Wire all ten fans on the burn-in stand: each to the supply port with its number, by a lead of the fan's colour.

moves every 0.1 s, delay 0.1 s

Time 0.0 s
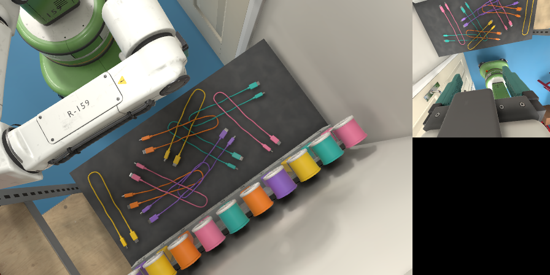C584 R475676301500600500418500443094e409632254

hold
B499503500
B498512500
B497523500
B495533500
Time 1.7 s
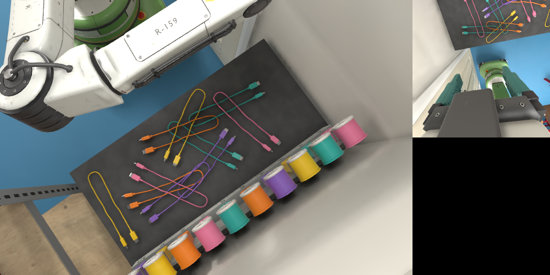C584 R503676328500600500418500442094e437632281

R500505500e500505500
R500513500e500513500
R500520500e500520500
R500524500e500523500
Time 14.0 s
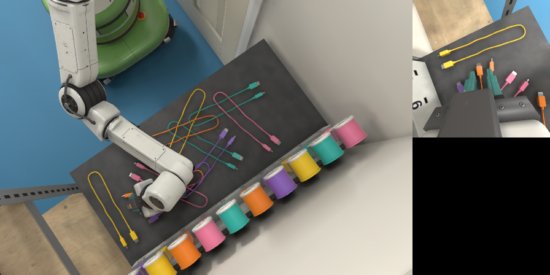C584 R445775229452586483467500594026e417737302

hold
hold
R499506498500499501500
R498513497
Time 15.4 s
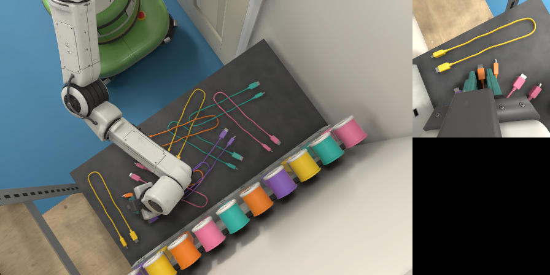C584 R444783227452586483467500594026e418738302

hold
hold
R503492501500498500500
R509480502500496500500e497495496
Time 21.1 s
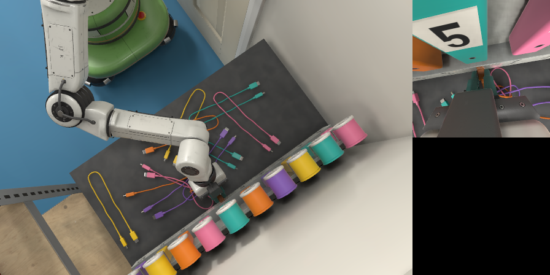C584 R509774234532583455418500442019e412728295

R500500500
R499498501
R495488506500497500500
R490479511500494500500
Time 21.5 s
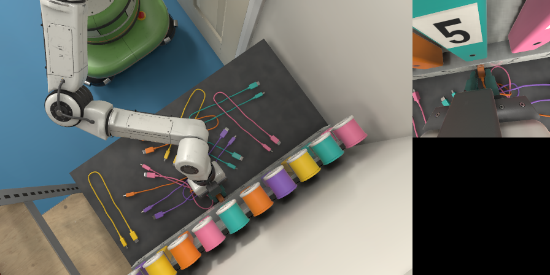C584 R508773235532583455418500442020e412728295

R489484511500489500500
R491494507500484500500
R491500504501481501500
R491501504501480501500e481484497
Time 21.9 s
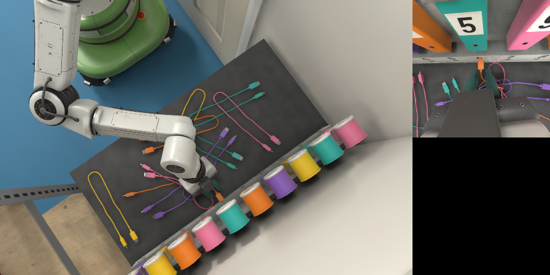C584 R504768238540583462431500428020e403725296

R491501505500481500500e482483497
R491502505500481500500
R492501505501481500500
R491501505501481500500
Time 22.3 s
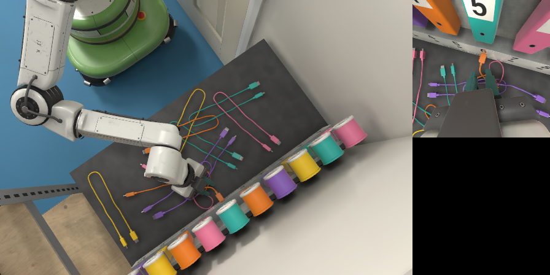C584 R500768240548584475455500411020e396718295

R491501505500481500500
R490501505500480500500
R491501505500480501500
R490501505500481501500
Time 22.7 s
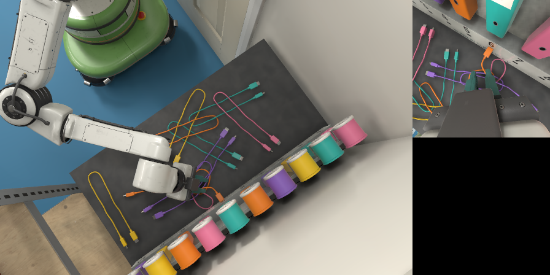C584 R496769242553584490482500402020e392711293

R491501505500481500500
R490501505500481500500
R490501505500480501500
R490501505500480501500e505491494
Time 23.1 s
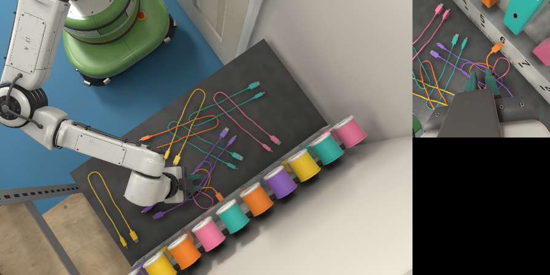C584 R492769244554584503507500400020e391707291

R490501505500481501500e505491494
R489501505500481500500
R489501505500481500500
R490501505500481501500
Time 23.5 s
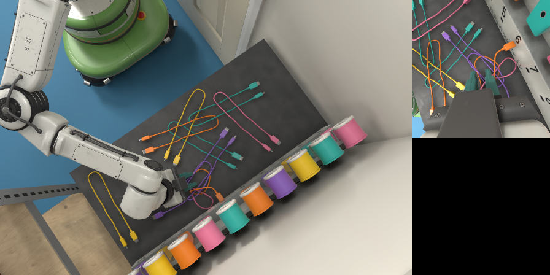C584 R487770247550584520538499408020e393704289

R490501505500480501500
R489501505500480500500
R489501505500481500500
R489502505500481501500e511495494
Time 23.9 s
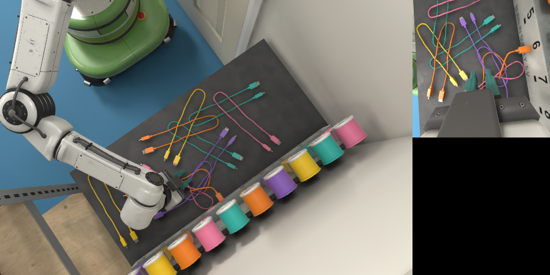C584 R483771249541585533564499423020e397704288

R489502504500481501500e511495495
R489501504500481500500e511495495
R488501504500481500500
R488501504499481501500
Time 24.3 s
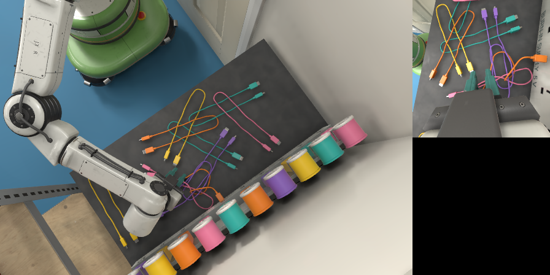C584 R478771251530585543583499444020e401702285

R489501504499481501500
R489501504500481500500
R488502504500481500500
R488501504500481500500e508495496
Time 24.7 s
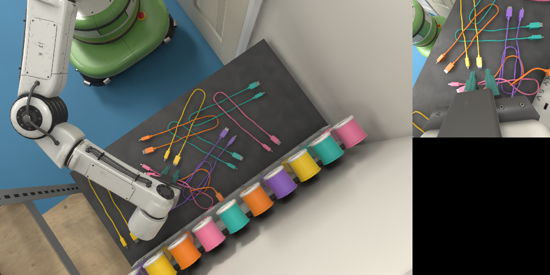C584 R473772252516585550595499470020e405701284

R489501504500481501500
R488501503500481501500
R488501503499480500500
R488501503499480500500
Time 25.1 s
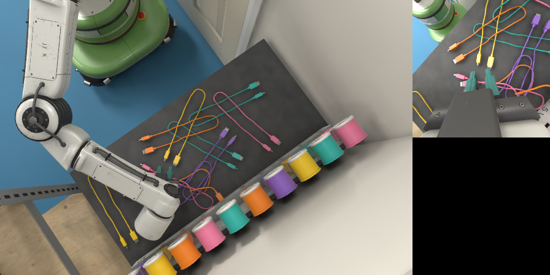C584 R468773254501585552600500498020e409700283

R488501503500481500500
R489501503500481500500e503495498
R488501503500481500500e502494498
R489501503500481500500
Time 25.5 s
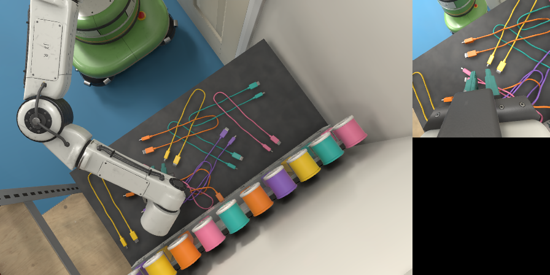C584 R463773255486586549596500527020e410699282

R489501502500481500500
R488501502499481500500
R488501502499481500500
R489501502500483500500
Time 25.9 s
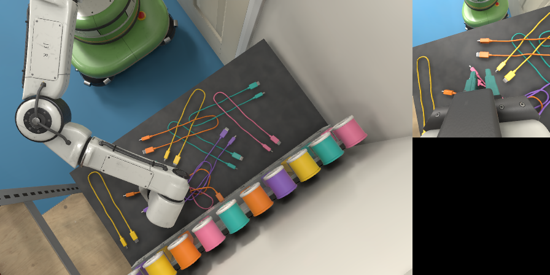C584 R458774256473586543585500553020e409698282

R494501502500489500500
R498500501
hold
hold
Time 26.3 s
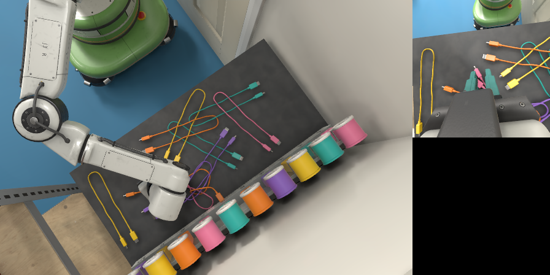C584 R455774256468586539577500564020e408697282

R495500501500492500500e500495498
R490501501500484500500
R489501501500481500500
R490501502500482500500e495489499
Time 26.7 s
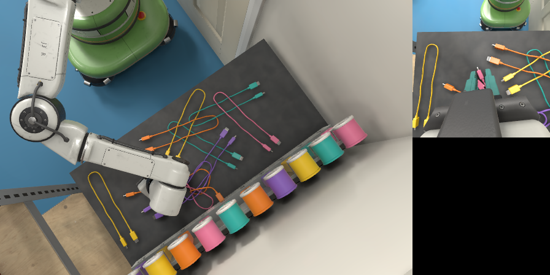C584 R453775257462586533566500575020e407696282

R491501502500484500500e498483497
R492501501500487500500e498487498
R496500501500492500500e499494499
R498500500
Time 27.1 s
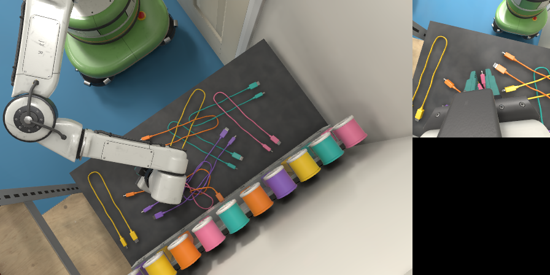C584 R449775257456586524548500588020e406691281

hold
hold
R500507501500501499500
R501515500500502499500
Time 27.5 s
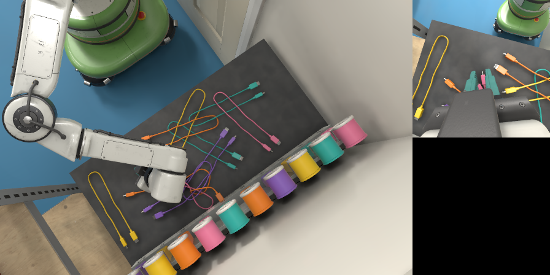C584 R449776257456586524547500588020e406690281

R503516499500502500500
R506511497
R508507496
R508503495
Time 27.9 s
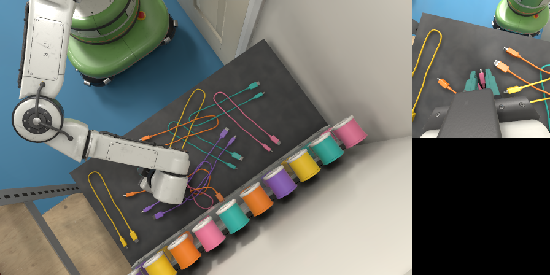C584 R451782256456586525549500587020e408695281

R505501497
hold
hold
R501500501500501500479
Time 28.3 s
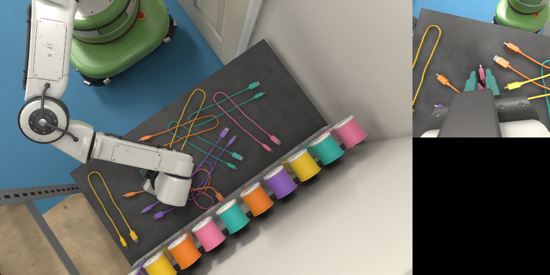C584 R453782255456586525549500587020e411695281

hold
R500500500500500500500
hold
hold
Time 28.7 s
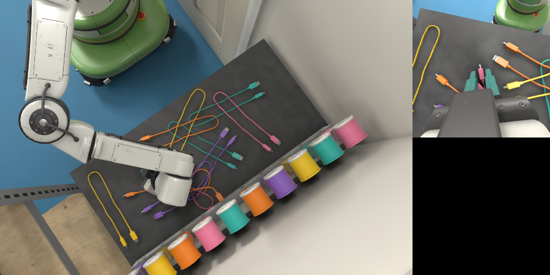C584 R453782255456586525549500587018e411696281

hold
R500499500
R503489499500502500500
R506477497500505500500
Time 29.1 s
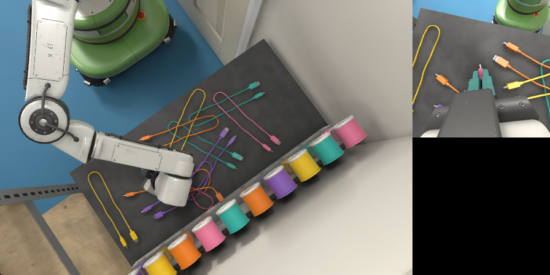C584 R453782255456586525550500587009e411696281

R507478497500511500500e502488497
R507488498500516500500
R507495498500519500500
R507497498500519500500
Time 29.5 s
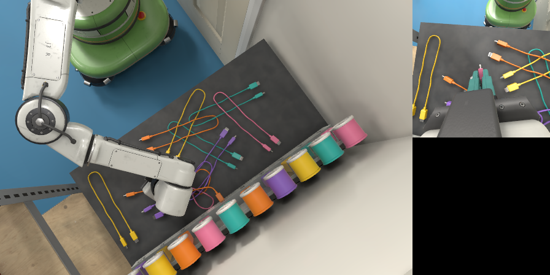C584 R456775254462586533565500576009e412692280

R507496498500519500500
R507496498500519500500
R507496497500519500500e501499500
R507496498500519500500e498498501
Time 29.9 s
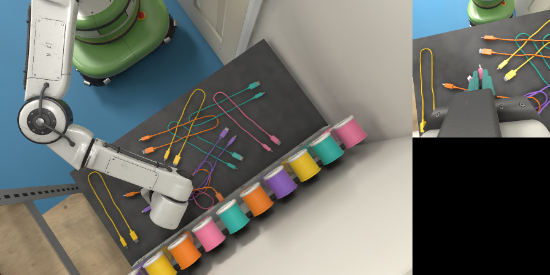C584 R459773253471586541582500558009e412694280

R507496498500519500500e497500501
R507497498500519500500e495501502
R507496497500519500500e496500501
R507496497500519500500
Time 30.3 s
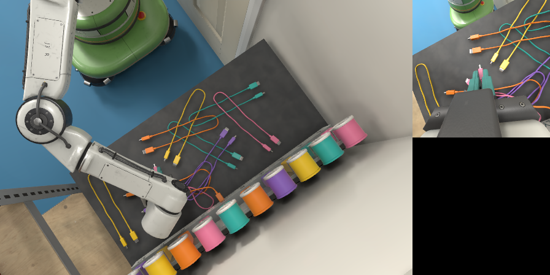C584 R462772252486586548596500529009e412694280

R507496497500519499500
R507496497499519499500
R507496497500519500500
R508496497500519500500e493498501
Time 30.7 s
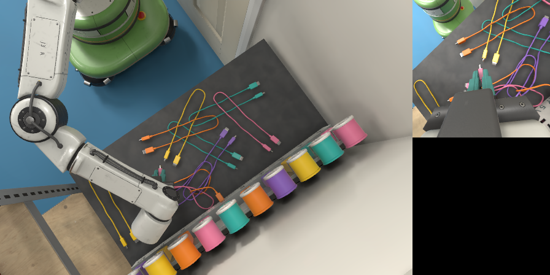C584 R465770251500587550600500500009e409694281

R508497496500519500500
R507496496500519500500
R507496496500519500500
R507495496500519500500
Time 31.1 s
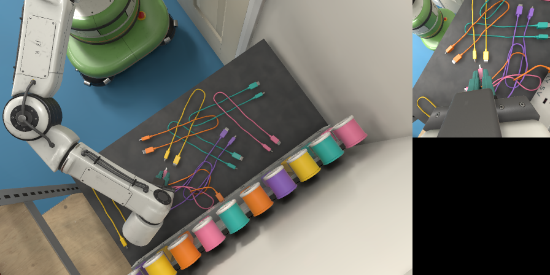C584 R468769249514586548596500472009e405694282

R507496496500519500500e488498503
R507497496500519500500e488497503
R507496496500518500500e488499504
R506496495500519499500e486500505
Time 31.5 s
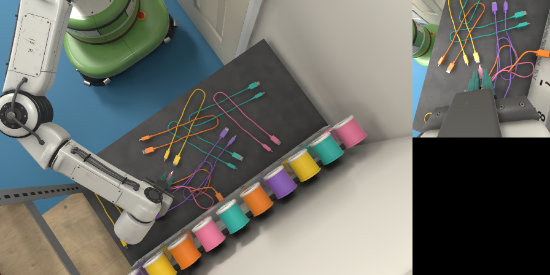C584 R472767247527586542584500446009e400694283

R507496495499519499500e485498505
R506496496499519500500
R507496496500519500500
R507496495500519500500
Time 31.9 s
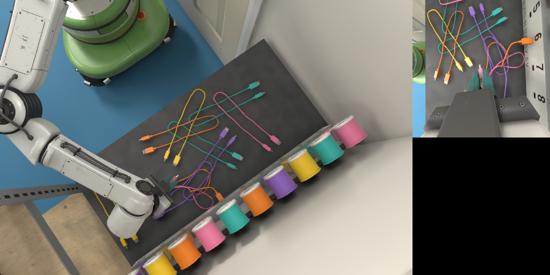C584 R474766246537587534568500427009e394693286

R507496495500519500500
R506496495500519500500e489494504
R506496495500519499500
R506496495500519499500
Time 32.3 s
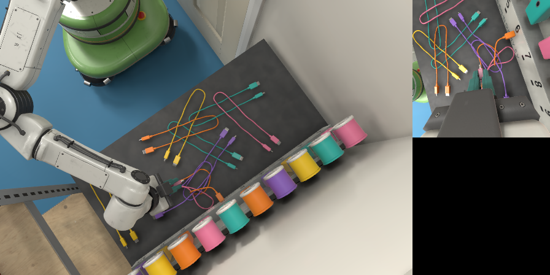C584 R477764243546587521541500409009e390692287

R506496495500519500500
R505496494500519500500
R505496495500519500500e495492501
R506496495500519500500
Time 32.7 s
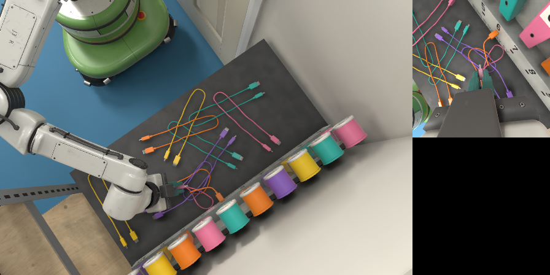C584 R480763241550586507514500401009e386691289

R505496495500519500500
R505496495500519500500
R505496494500519500500
R505496494499519500500
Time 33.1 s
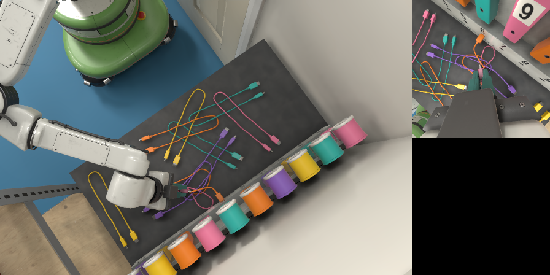C584 R482761238550586493485500401009e384688290

R505496495499519500500
R505496496500519500500e501504500
R505497495500519499500
R504496495500519499500
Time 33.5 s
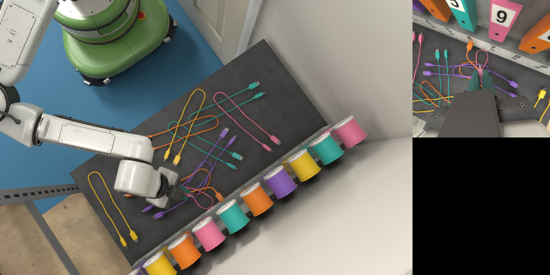C584 R484759236546586480462500408009e384689290

R503497497500513500500
hold
R500500499500501500500
hold
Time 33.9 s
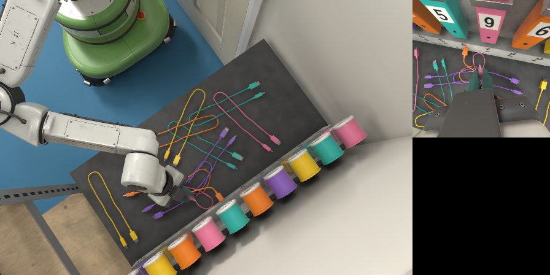C584 R485758235542586472445500416009e385693290

hold
R501498499500506500500
R503497497500514500500
R504496495500518500500
R504496495500519500500e512508496
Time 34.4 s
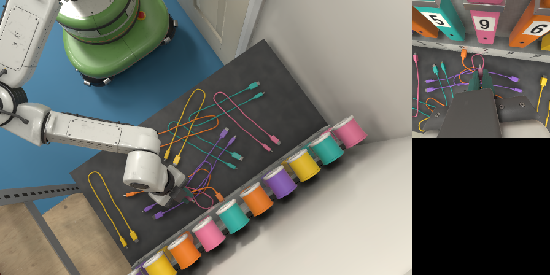C584 R486758234539586468437500422009e386695290

R504496496500517500500e511505496
R503497497500514500500
R501498498500509500500
hold
